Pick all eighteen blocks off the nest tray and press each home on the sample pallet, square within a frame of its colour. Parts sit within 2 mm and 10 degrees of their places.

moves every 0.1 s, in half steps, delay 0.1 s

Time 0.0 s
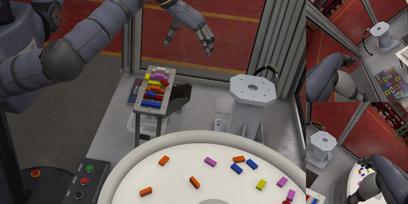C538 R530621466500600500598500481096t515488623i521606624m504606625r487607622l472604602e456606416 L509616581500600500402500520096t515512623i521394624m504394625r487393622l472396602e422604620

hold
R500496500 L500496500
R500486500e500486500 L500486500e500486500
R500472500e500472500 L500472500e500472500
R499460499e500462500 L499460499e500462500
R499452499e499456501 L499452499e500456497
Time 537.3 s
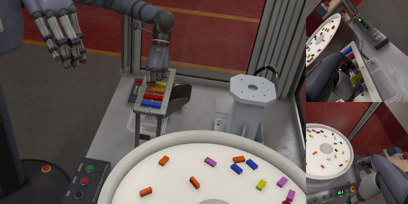C538 R461584395500600500567500426096t515488623i521606624m504606625r487607622l472604602e371568399 L509684508500600499518501598003t518467609i518442611m506455563r490457555l478458550e464642590

L499490499503500500500
L493502502496500496500
L497490500499500499500
L503480497506500503500
L499490499501500501500
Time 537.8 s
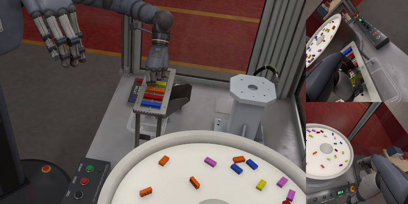C538 R461584395500600500567500426096t515488623i521606624m504606625r487607622l472604602e371568399 L509684508500600500518500598003t518466609i518442611m506455563r490457555l478458550e464642590

L493502502494500497500
L497490500499500499500
L503480497504500501500
L499490499501500501500
L493502502494500497500
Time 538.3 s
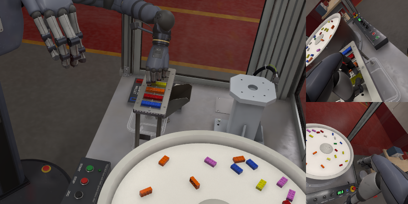C538 R461584395500600500567500426096t515488623i521606624m504606625r487607622l472604602e371569399 L509684508499600502519498598003t518467609i518442611m506455563r490457555l478458550e465641590

L497490500499500499500
L503480497504500501500
L499490499503500500500
L493502502496500496500
L497490500499500499500e502490504
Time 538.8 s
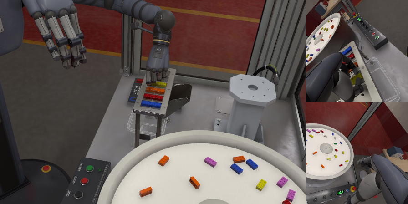C538 R461584395500600500567500426096t515488623i521606624m504606625r487607622l472604602e371569399 L509684508499600501519499598003t518467609i518442611m506455563r490457555l478458550e465641590

L503480497506500503500e518474498
L499490499501500501500
L493502502494500497500
L497490500499500499500
L503480497504500501500
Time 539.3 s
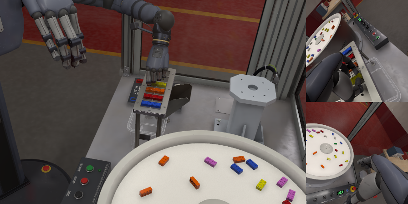C538 R461584395500600500567500426096t515488623i521606624m504606625r487607622l472604602e371568399 L509684508500600500518500598003t518467609i518442611m506455563r490457555l478458550e464641590

L499490499501500501500
L493502502494500497500
L497490500499500499500
L503480497506500503500
L499490499503500500500
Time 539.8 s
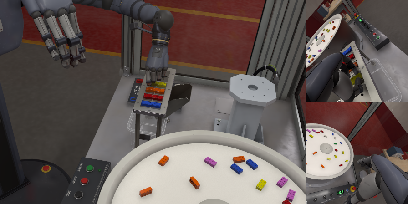C538 R461584395500600500567500426096t515488623i521606624m504606625r487607622l472604602e371568399 L509684508500600500518500598003t518466609i518442611m506455563r490457555l478458550e464641590

L493502502496500496500
L497490500499500499500
L503480497503500503500
L499490499501500501500
L493502502496500496500
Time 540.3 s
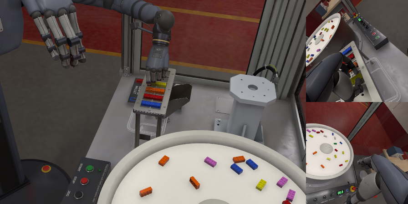C538 R461584395500600500567500426096t515488623i521606624m504606625r487607622l472604602e371568399 L509684508499600501519499598003t518467609i518442611m506455563r490457555l478458550e465641590

L497490500499500499500
L503480497506500503500
L499490499501500501500
L493502502494500497500
L497490500499500499500
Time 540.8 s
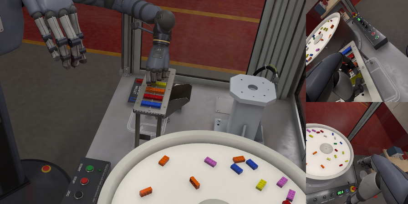C538 R461584395500600500567500426096t515488623i521606624m504606625r487607622l472604602e371568399 L509684508499600501519499598003t518467609i518442611m506455563r490457555l478458550e465641590

L503480497504500501500
L499490499
L493502502496500496500
L497490500499500499500
L504478496506500503500
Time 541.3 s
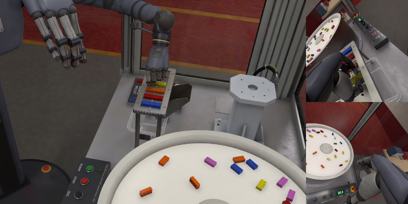C538 R461584395500600500567500426096t515488623i521606624m504606625r487607622l472604602e371568399 L509684508501600500519500598003t518467609i518442611m506455563r490457555l478458550e464642590

L504484496503500503500
L499490499497500497500
L499492499
hold
hold
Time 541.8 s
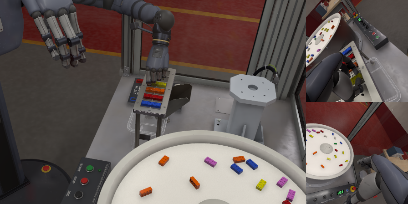C538 R461584395500600500567500426096t515488623i521606624m504606625r487607622l472604602e371568399 L509684508500600501519499598003t518467609i518442611m506455563r490457555l478458550e465641590

hold
L494500500497500500500
L492502503496500499500
L499490499501500501500e506488503
L503480494506500503500
L499490499500500500500
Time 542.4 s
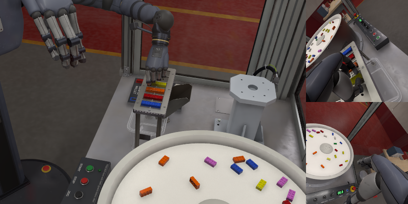C538 R461584395500600500567500426096t515488623i521606624m504606625r487607622l472604602e371568399 L509684508500600500519500598003t518467609i518442611m506455563r490457555l478458550e464641590

L493502502494500497500
L497490500499500499500
L501480496506500503500
L497490497501500501500
L493502502494500497500
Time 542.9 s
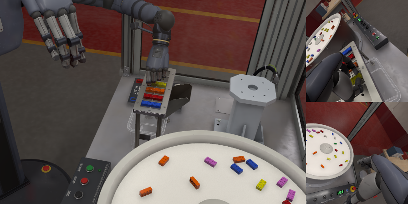C538 R461584395500600500567500426096t515488623i521606624m504606625r487607622l472604602e371568399 L509684508499600502519498598003t518467609i518442611m506455563r490457555l478458550e465640590

L497490500499500499500
L501480496504500501500
L499490499
L493502502494500497500
L497490500499500499500
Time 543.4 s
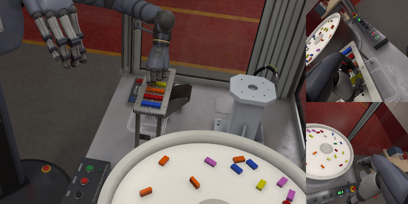C538 R461584395500600500567500426096t515488623i521606624m504606625r487607622l472604602e371568399 L509684508499600501519499598003t518467609i518442611m506455563r490457555l478458550e465641590

L503480497504500501500
L499490499501500501500
L493502502494500497500
L497490500499500499500
L501480496504500501500
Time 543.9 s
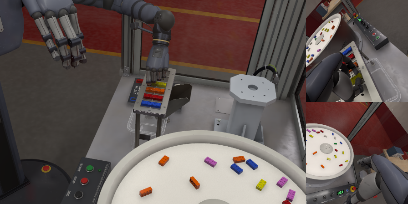C538 R461584395500600500567500426096t515488623i521606624m504606625r487607622l472604602e371568399 L509684508500600499519501598003t518467609i518442611m506455563r490457555l478458550e464642590

L499490499503500500500
L493502502496500496500
L497490500499500499500
L503480497506500503500
L499490499501500501500
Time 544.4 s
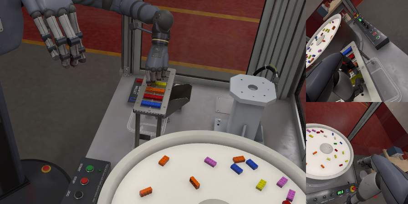C538 R461584395500600500567500426096t515488623i521606624m504606625r487607622l472604602e371568399 L509684508500600500519500598003t518466609i518442611m506455563r490457555l478458550e464642590

L493502502494500497500
L497490500499500499500
L503480497504500501500e518476498
L499490499501500501500
L493502502494500497500
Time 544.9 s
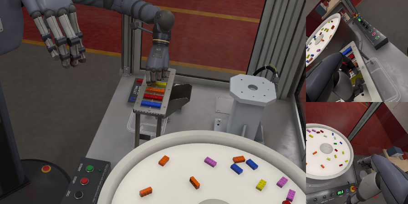C538 R461584395500600500567500426096t515488623i521606624m504606625r487607622l472604602e371568399 L509684508499600502519498598003t518467609i518442611m506455563r490457555l478458550e465641590

L497490500499500499500
L503480497504500501500
L499490499501500501500
L493502502494500497500
L497490500499500499500
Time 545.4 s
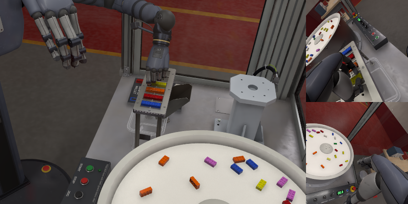C538 R461584395500600500567500426096t515488623i521606624m504606625r487607622l472604602e371568399 L509684508499600501519499598003t518467609i518442611m506455563r490457555l478458550e465641590

L501480496506500503500
L499490499503500500500
L493502502494500497500
L497490500499500499500
L503480497504500501500
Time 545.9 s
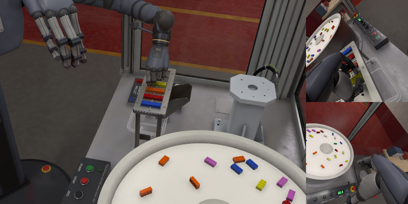C538 R461584395500600500567500426096t515488623i521606624m504606625r487607622l472604602e371568399 L509684508500600500519500598003t518467609i518442611m506455563r490457555l478458550e464642590

L499490499501500501500
L493502502494500497500
L497490500499500499500
L501480496506500503500
L499490499501500501500
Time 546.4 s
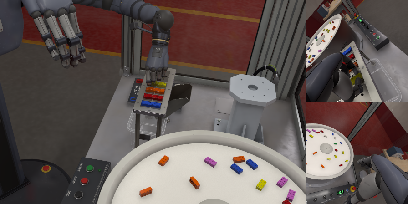C538 R461584395500600500567500426096t515488623i521606624m504606625r487607622l472604602e371568399 L509684508500600500519500598003t518466609i518442611m506455563r490457555l478458550e464642590

L493502502494500497500
L497490500499500499500
L503480497504500501500
L499490499503500500500
L493502502496500496500
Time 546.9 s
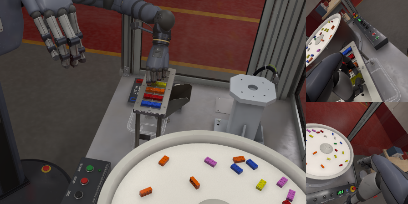C538 R461584395500600500567500426096t515488623i521606624m504606625r487607622l472604602e371568399 L509684508499600501519499598003t518467609i518442611m506455563r490457555l478458550e465641590

L497490500499500499500
L503480497506500503500
L499490499501500501500
L493502502494500497500
L497492500499500499500
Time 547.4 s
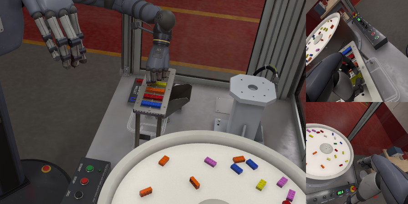C538 R461584395500600500567500426096t515488623i521606624m504606625r487607622l472604602e371568399 L509684508499600502519499598003t518467609i518442611m506455563r490457555l478458550e465641590

L503480497504500501500
L499490499501500501500
L493502502494500497500
L497490500499500499500
L501480496504500501500e518476498
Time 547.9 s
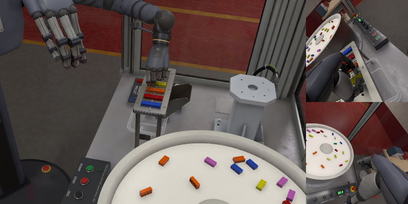C538 R461584395500600500567500426096t515488623i521606624m504606625r487607622l472604602e371568399 L509684508500600499519500598003t518467609i518442611m506455563r490457555l478458550e464642590

L499490499503500500500
L493502502496500496500
L497492500499500499500
L503480497504500504500
L499490499501500501500
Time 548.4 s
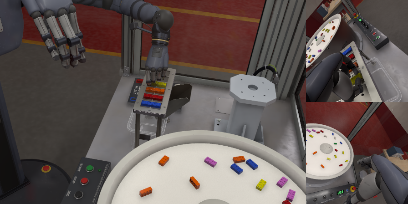C538 R461584395500600500567500426096t515488623i521606624m504606625r487607622l472604602e371568399 L509684508501600500519500598003t518466609i518442611m506455563r490457555l478458550e464641590

L493502502494500497500
L497490500499500499500
L503480497504500501500
L497492497503500500500
L493502502494498497500
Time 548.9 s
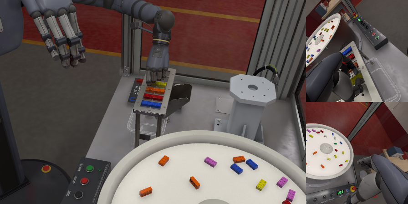C538 R461584395500600500567500426096t515488623i521606624m504606625r487607622l472604602e371568399 L509684508499600502519499598003t518467609i518442611m506455563r490457555l478458550e465641590

L497492500499500499500
L503480497506500503500
L499490499501500501500
L493502502494500497500
L497492500499500499500
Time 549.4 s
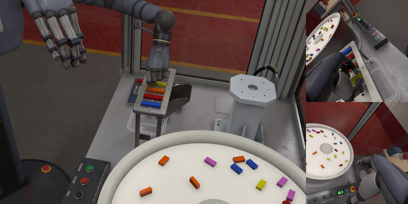C538 R461584395500600500567500426096t515488623i521606624m504606625r487607622l472604602e371569399 L509684508499600501519499598003t518467609i518442611m506455563r490457555l478458550e465641590

L504480496506500503500
L503484497504500501500
L499490499497500497500
L499492499
hold
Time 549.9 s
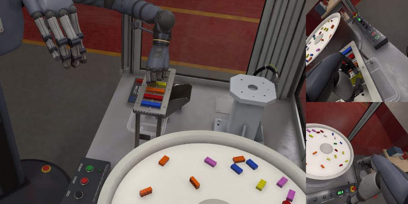C538 R461584395500600500567500426096t515488623i521606624m504606625r487607622l472604602e371569399 L509684508499600501519499598003t518467609i518442611m506455563r490457555l478458550e465641590

hold
hold
L494500500499500499500
L492502503497500497500
L499490499501500501500
L504480496504500504500
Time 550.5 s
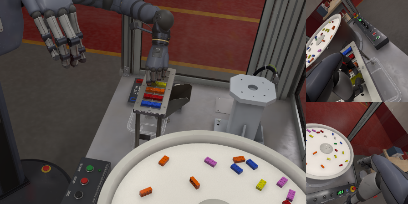C538 R461584395500600500567500426096t515488623i521606624m504606625r487607622l472604602e371568399 L509684508501600499519500598003t518466609i518442611m506455563r490457555l478458550e464642590

L499490499500500500500
L493502502496500496500
L497492500499500499500
L503480497504500504500
L499490499501500501500
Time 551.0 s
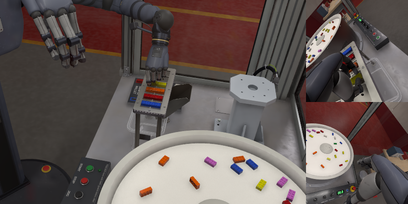C538 R461584395500600500567500426096t515488623i521606624m504606625r487607622l472604602e371568399 L509684508500600500519500598003t518466609i518442611m506455563r490457555l478458550e464642590

L493502502496500496500
L496492499499500499500
L503482494506500503500
L497492497501500501500
L493502502494500495500
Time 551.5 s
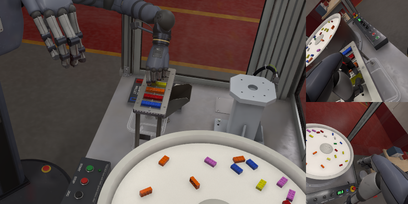C538 R461584395500600500567500426096t515488623i521606624m504606625r487607622l472604602e371568399 L509684508499600502519498598003t518467609i518442611m506455563r490457555l478458550e466641589

L497492500497500497500e499494504
L503482497504500504500e520476496
L497492497501500501500
L493502502496500496500
L497492500499500499500
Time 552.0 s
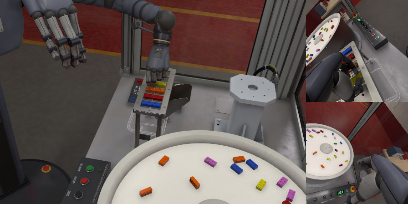C538 R461584395500600500567500426096t515488623i521606624m504606625r487607622l472604602e371569399 L509684508499600501519499598003t518467609i518442611m506455563r490457555l478458550e465641590

L503482494504500504500
L497492497501500501500
L493502502496500496500
L497492500499500499500
L503482494504500504500
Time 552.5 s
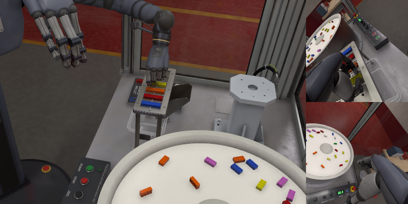C538 R461584395500600500567500426096t515488623i521606624m504606625r487607622l472604602e371568399 L509684508500600500519500598003t518467609i518442611m506455563r490457555l478458550e464642590

L497492497501500501500
L493502502494500495500
L497492500499500499500
L504482496504500504500
L497492497501500501500
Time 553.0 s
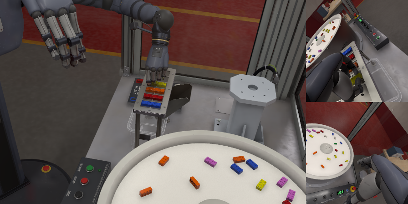C538 R461584395500600500567500426096t515488623i521606624m504606625r487607622l472604602e371568399 L509684508500600500519500598003t518467609i518442611m506455563r490457555l478458550e464642590

L492502500494500495500
L497492500499500499500
L504482496504500504500
L497492497501500501500
L492502500496500496500
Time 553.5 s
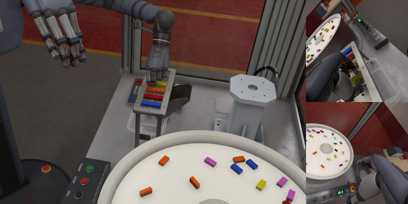C538 R461584395500600500567500426096t515488623i521606624m504606625r487607622l472604602e371568399 L509684508498600502519499598003t518467609i518442611m506455563r490457555l478458550e466641589

L497492500499500499500
L504482496504500504500
L497492497501500501500
L492502500494498495500
L497492500497500497500
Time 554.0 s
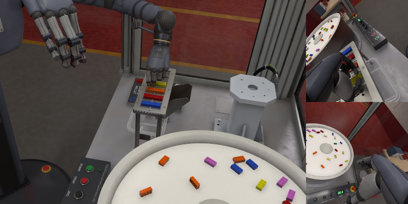C538 R461584395500600500567500426096t515488623i521606624m504606625r487607622l472604602e371569399 L509684508498600501519499598003t518467609i518442611m506455563r490457555l478458550e465641590

L504482496506500503500
L497492497503500500500e507486501
L492502500496500496500
L497492500499500499500
L503482497504500504500
